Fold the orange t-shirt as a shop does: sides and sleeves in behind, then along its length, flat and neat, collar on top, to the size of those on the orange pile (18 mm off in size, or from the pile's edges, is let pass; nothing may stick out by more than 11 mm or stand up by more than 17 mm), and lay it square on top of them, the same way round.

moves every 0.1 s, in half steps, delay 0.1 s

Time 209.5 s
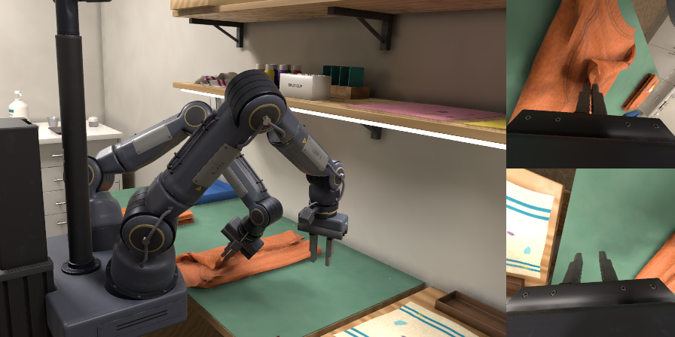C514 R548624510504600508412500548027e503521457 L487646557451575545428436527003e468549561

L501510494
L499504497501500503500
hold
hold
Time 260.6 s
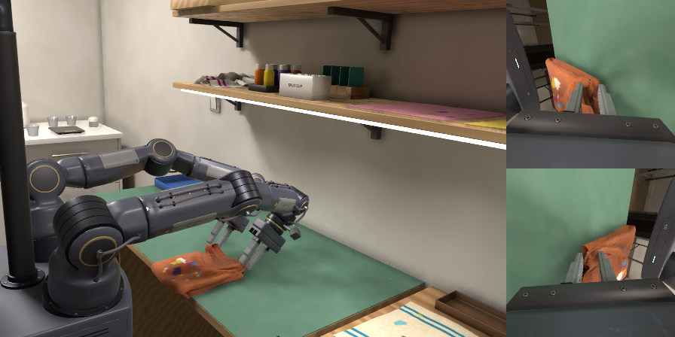C514 R501645546442574466444433451025e496578502 L476645579450574455564567539025e432578587

R511484509509500489500 L511486509508498491500
R515480511509500489500 L515480511509498489500
R515478511509502489500 L515478511510498487503
R511478509510502487503 L511476509510500487500
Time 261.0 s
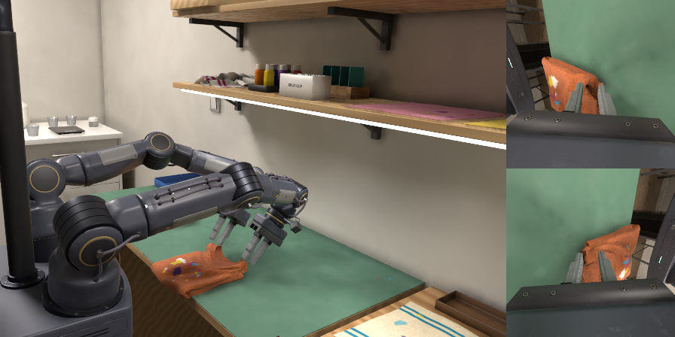C514 R504642548448580471438441448025e496571499 L479642582457580459568559544025e430571588

R507478504510502487500 L506478506510500487500
R503476499510502487500 L501476503510498487500
R500474496510502487500 L495476502510498487500
R499474490511502488500 L490474501510498487500
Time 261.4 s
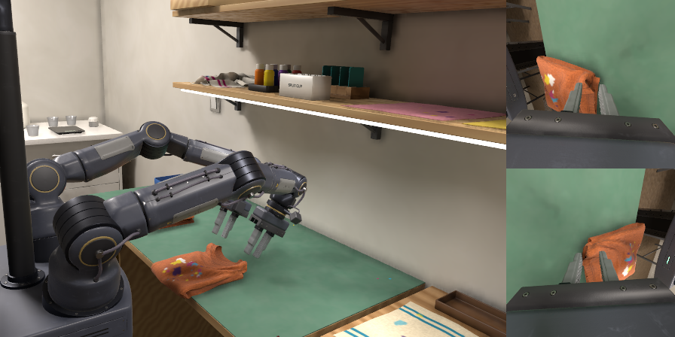C514 R505637549456587477432451445028e497562494 L480637583465587465573549548028e425562591

R499476486511502488500 L487474499509498484500
R496474482511502485500 L484472500509498484500
R495472481511500485500 L478472502510498487500
R495470476510500487500 L476472502510498487500
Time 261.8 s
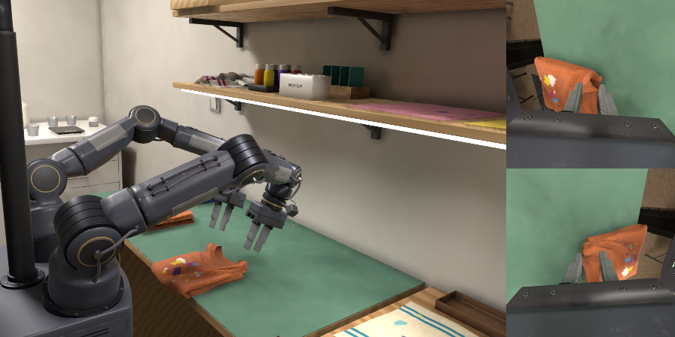C514 R505632546465592485427463442028e497551485 L477632583475592471577537552028e417551593

R494470474510502487500 L474470501510500487500
R492470470510502487500 L469470501510500487500
R489470466510502487500 L466470499510498487500
R488470468509502489500 L464470498509498489500
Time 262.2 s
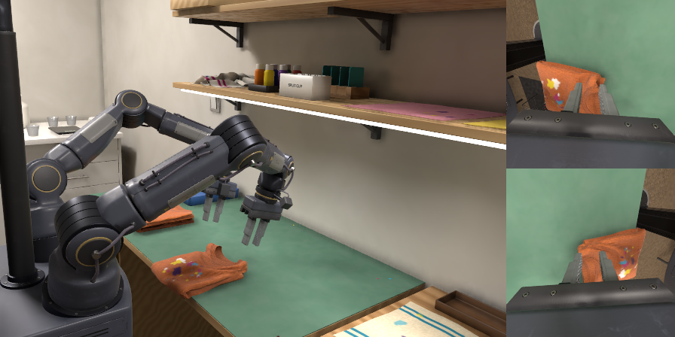C514 R504626540474596492424474441028e494540474 L472626584484596478580526555028e406539594

R488472468509502489500 L464472498509498489500
R489476471508500491500 L469476499508500491500
R490480474506500494500 L473480499507500492500
R492486482503500495500 L480486498
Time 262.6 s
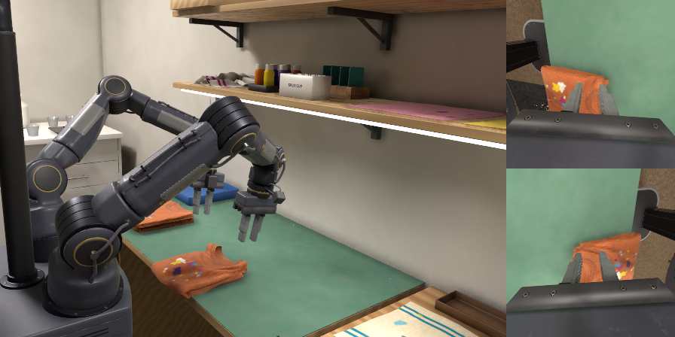C514 R502621534481598498422484440028e490532465 L465621584492598483581516557028e396531593

R495490488 L488490498501500498500
R496494495501500498500 L494494499501500498500
L497498498
hold
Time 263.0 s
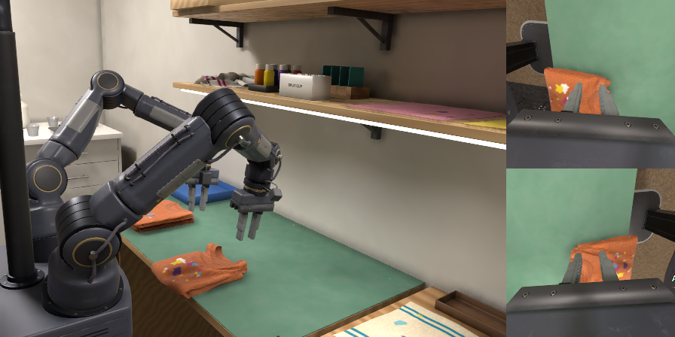C514 R501619532483599499421486440028e489530463 L463619584494599485581514557028e394530592

hold
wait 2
R500500500
L500498500
hold
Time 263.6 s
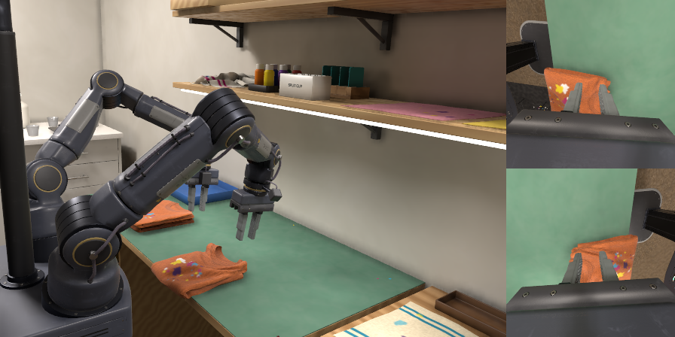C514 R501619532483599499421486440028e489530464 L463619584494599485581514557028e394530592

hold
hold
R499498497 L498500492
R501498494 L499502486500502500500
R505500491 L498506476501506498500
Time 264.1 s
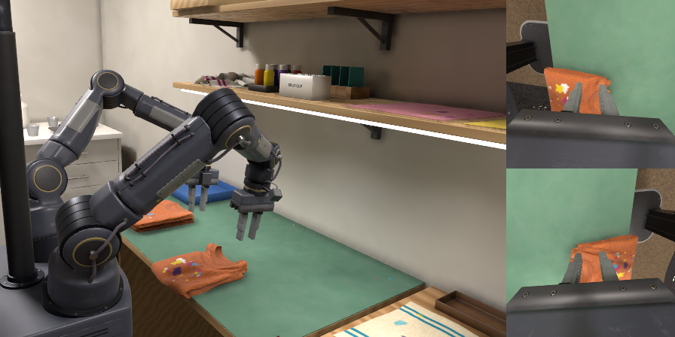C514 R501619532483599499421486440028e489530463 L463619582494599485581514557028e395529592

R507500488 L496510466502510497500
R509500484 L495512451504512497500
R511500481 L495514444504514497500
R512502479 L495518435505516496500
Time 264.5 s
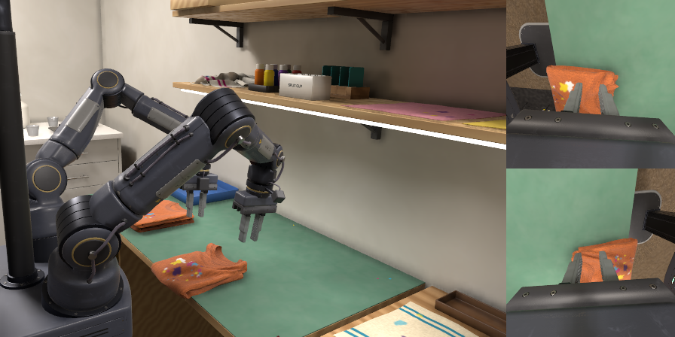C514 R503620529483599499421486440028e489530461 L462622573494599487586511550028e396528590

R514502478 L493522430505520496500
R515502477 L493522427506522497500
R515502477 L494524428506522497500
R513502477 L495526431506522494500
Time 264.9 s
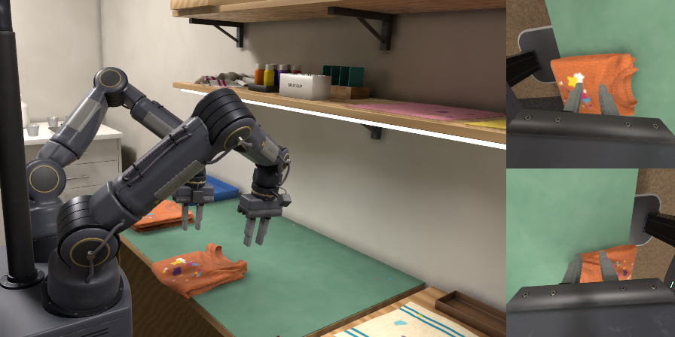C514 R507620524483599499421486440028e489530458 L461627558495600493593507537028e401527585

R512502479 L495530435506524494500
R510502483 L495530447506526494500
R509504484 L496528459506524497503
R507504488 L500528472505522496500
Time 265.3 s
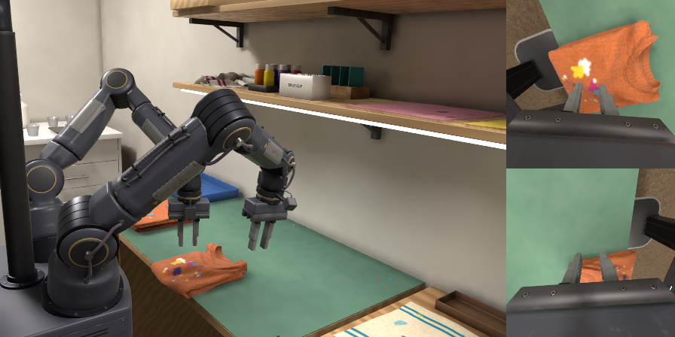C514 R509621520483599499421486440028e489530456 L461634547498600498598502519028e408528581

R506502490 L499530481505518496500
R505502491 L500534488502512497500
R504502493 L500536491500508500500
R501504494 L501538494500506500500
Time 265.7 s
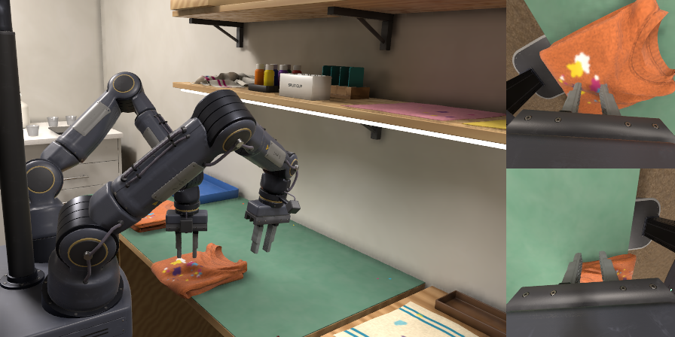C514 R511622518483599499421486440028e490530455 L461640544500600500600500510031e412530579

R501504494 L500538496500506500500
R500504496 L499536497500506500500
R502504497 L499530497501504498497
R499504497 L499522497501504498500
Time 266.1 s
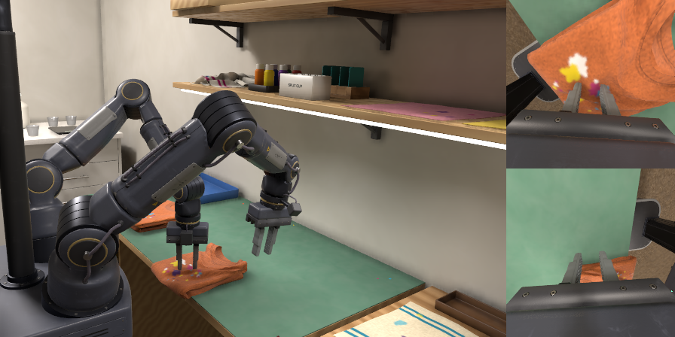C514 R512623517483599499421486440028e490531455 L461648543500600500600500505031e418535579

R499506497 L499516497500506500500
R498508499 L503508502500504500509
R497512501500500500497 L506502506500500500497
R497512501 L508498507
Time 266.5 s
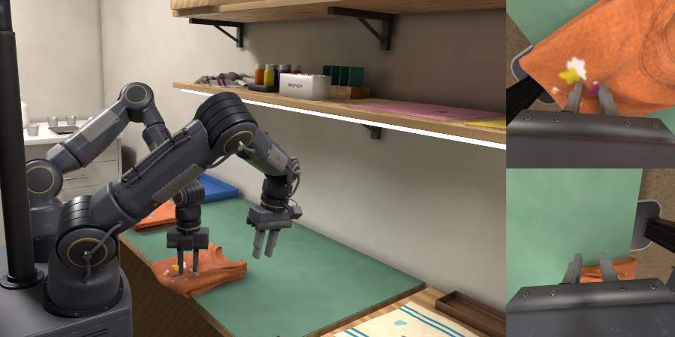C514 R512625517483599499421486440028e490531455 L462651543500600500600500503028e420537578

R497510501 L506494506500500500496
R496508503500500500494 L503480506
R494506506500500500493 L501466507499500497496
R490504510 L501454507
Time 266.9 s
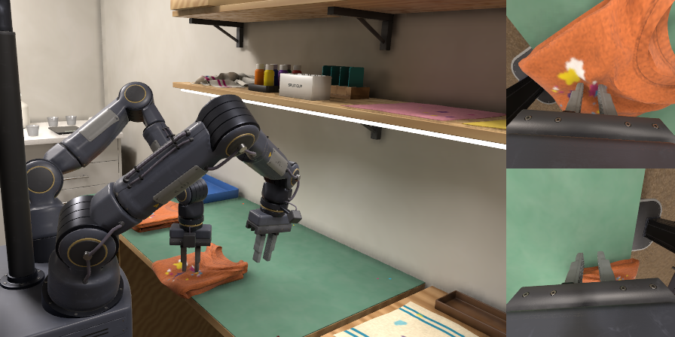C514 R512627517483599499421486440018e491532455 L464649544500600500600500503020e419537579

R489502512500500500497 L498450508500500500496e473484512
R488504514 L500456509
R487506515500500500497 L499468511499498502497
R484508516 L499482513496488503500
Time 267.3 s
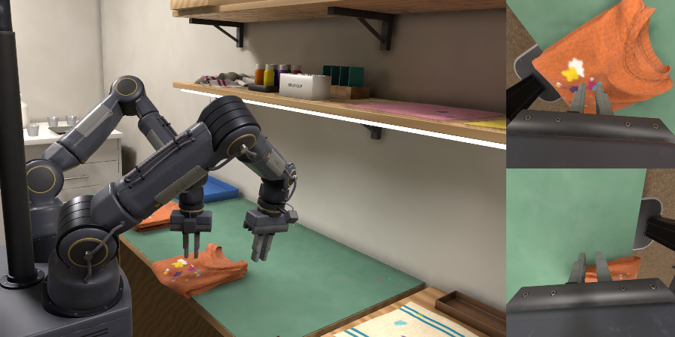C514 R509629521483599499421486440012e492533458 L464639546500600500600500503013e412532581

R480508519500500500497 L501492519494476506497
R477510524 L503498527493470508500
R472512530499500502500e509516525 L504500534493466508500
R468514533e509518528 L504500539492468507500
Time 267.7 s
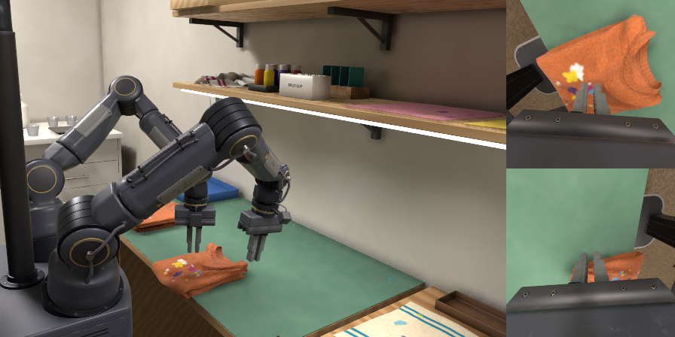C514 R505631526482598499421485440009e493535462 L465638552495600495597506523010e411533584

R466514536497500501500 L505500544492468507500
R466514536 L506498547493470508500
R464514535499500502503 L506498547494472506497
R465512533499500502503 L503500543495476504500
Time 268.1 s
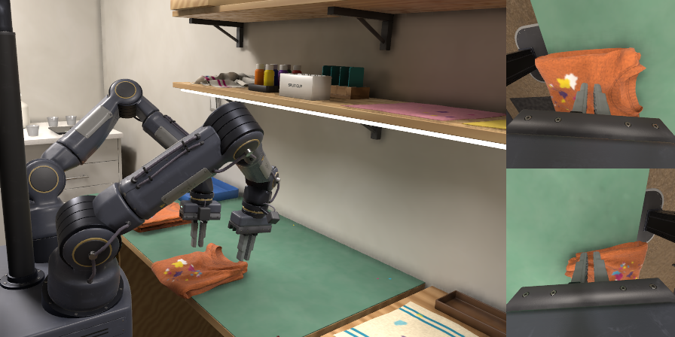C514 R499634533482598497421484440009e494537467 L466638561492599488590512542010e409535588

R471510532500500500497 L504500539495480504500
R475510525 L505498532495482504500
R480508519 L503498527498486503500
R486506513 L502500517499490502500
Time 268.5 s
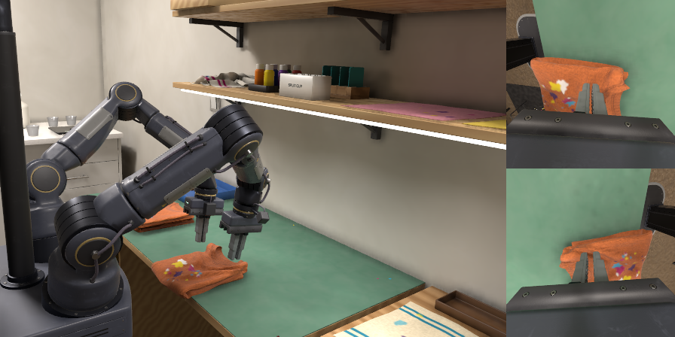C514 R492637539481598497421483440002e493539475 L467638569491598483582517555004e407538592

R491502509 L501500510
R494500503 L500498504500498500500
hold
hold
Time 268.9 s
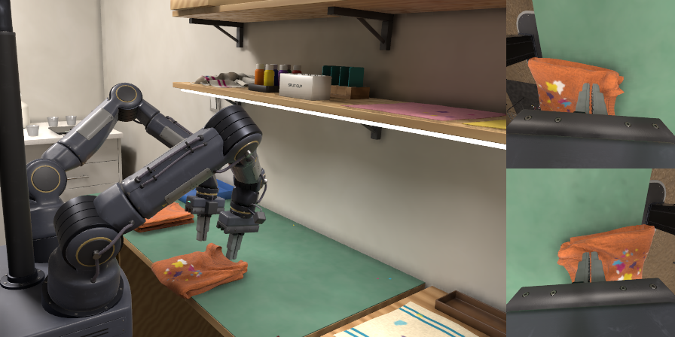C514 R491638541481598497421483440002e493539476 L468638571491598483580517557004e407538592

hold
R499502497 L498502499
R499506497 L498506499
R498510499 L498512499
R499516502 L498516499
R499522502 L498520499
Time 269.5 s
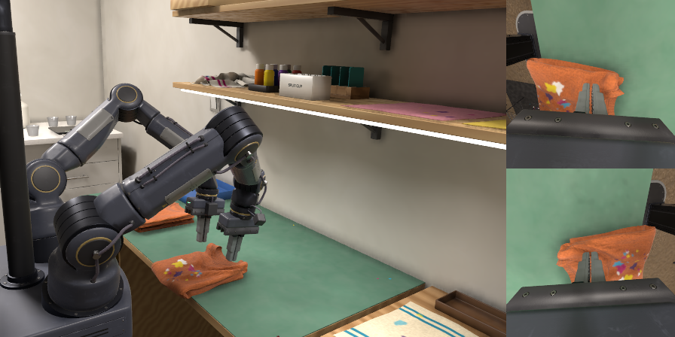C514 R491639541481598497421483440002e493540476 L468639571491598483580517557004e408539592

R500526500 L498526499
R500528500 L500528500
R500528500 L502528501
R500526500 L502526501
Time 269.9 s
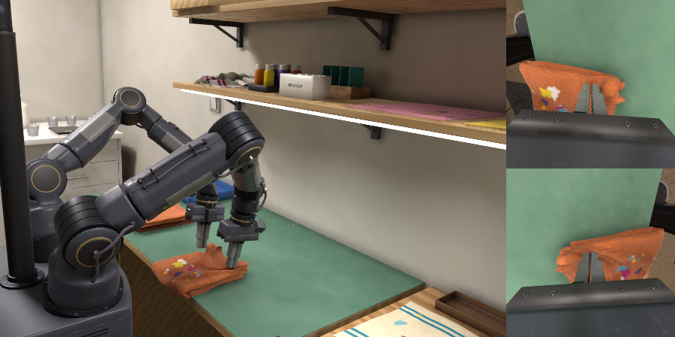C514 R491645541481598497422483440002e495544479 L468645571491598483580517557004e411543593

R502522501 L501522503
R503514502 L501514503500500500497
R505508503 L505508503
R508504507 L510504506
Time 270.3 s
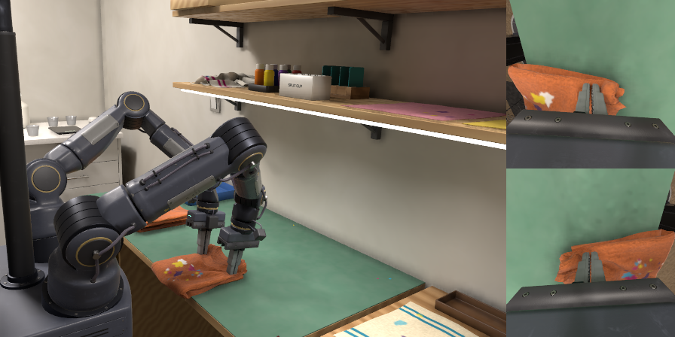C514 R492649542481598497421483440002e496546480 L468650572491598483580517557004e412545594

R513504510 L515502511500500500509
R516502512 L519502515
R520502513 L524500518
R520500513 L524500518
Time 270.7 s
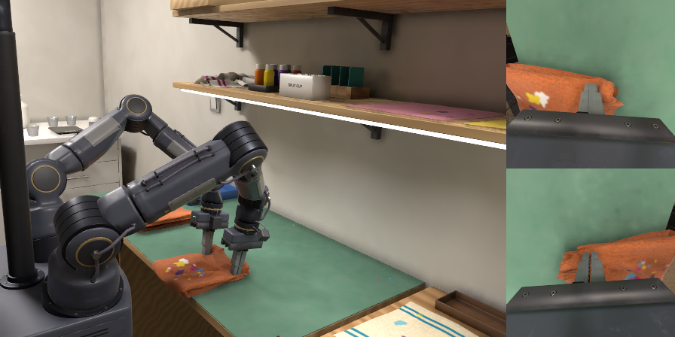C514 R495650544481598497421483440002e496548481 L472651574491598482580518557002e414547594

R520500513 L525500516
R518500513500500500500 L522500514
R516500509 L516500512
R509494505 L508494507
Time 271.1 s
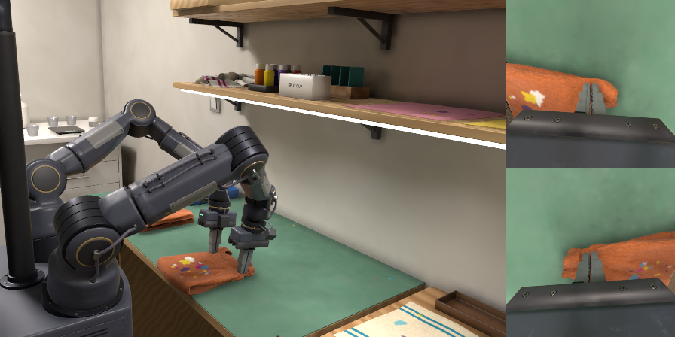C514 R499651546481598497422483440002e497551483 L477651578491598482580518557003e416551594

R506486501 L503486504
R504472500 L501472503
R505460498 L499460502
R505454498 L499456502
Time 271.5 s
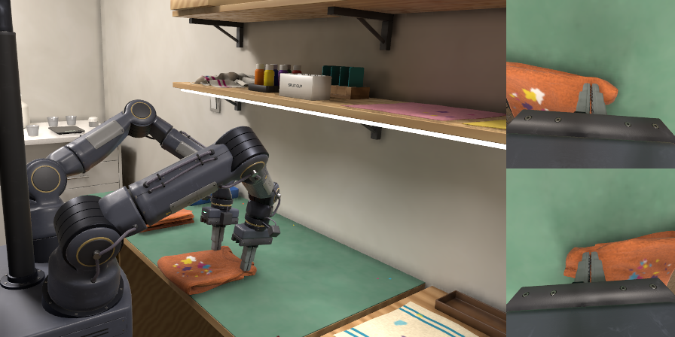C514 R502647547481598497422483440002e497549483 L479647579491598482580517557003e415549593

R508456498 L500456504
R514458499 L502456513501500498500
R523458499501500498500 L504458521
R532460500 L507460532501500498500
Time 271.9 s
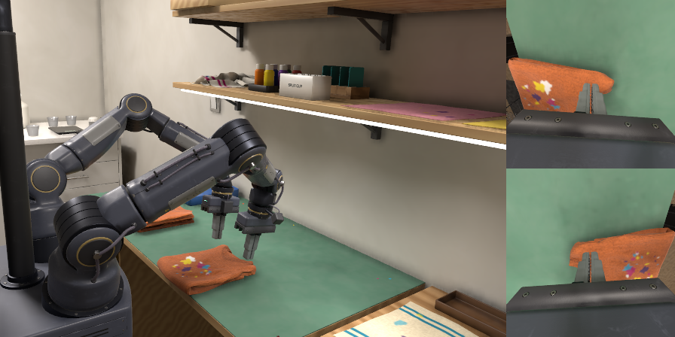C514 R505638547481598497421483440002e495545481 L479638581492598483580517557003e413545593

R539462499 L510462540
R547460499501502498500 L512460548501500498500
R550462501 L513462551
R548466500501500498500 L514466549501500498500
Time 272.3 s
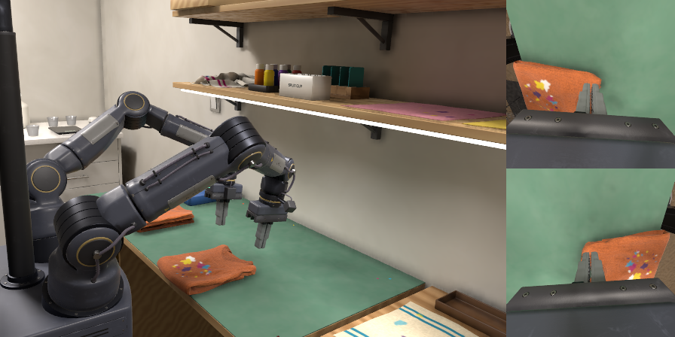C514 R512631547482598498421484441002e495545480 L481630589493598483580516557003e412544593

R548468500 L514470549
R541474500 L511474543503500499500
R534478501501500498500 L508478534
R523484499 L505484524
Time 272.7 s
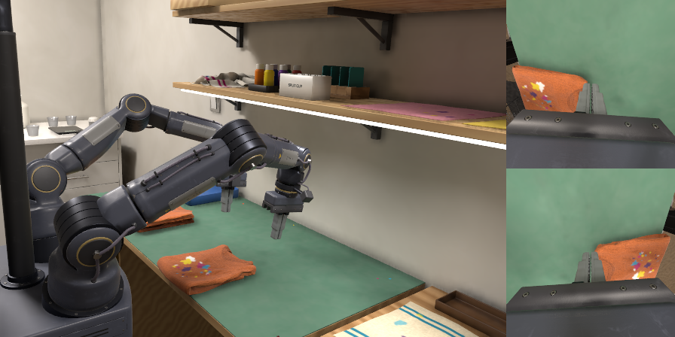C514 R524624548483598498421485441002e496547482 L485623601494599484580514558003e414547593

R514490499 L503490515
R507496499
hold
hold
